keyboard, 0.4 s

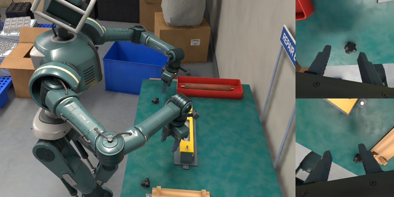R 87 881 914, -16 99 7, 63 16 -76, 52. L 99 923 1371, -18 97 15, -47 4 -88, 52. Base. Camera 1827, 0 59 81, 100 0 0

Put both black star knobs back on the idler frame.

R> a27 r1 s50 k6 e14 j6 L> a17 f12 s14 i3 e5 j8
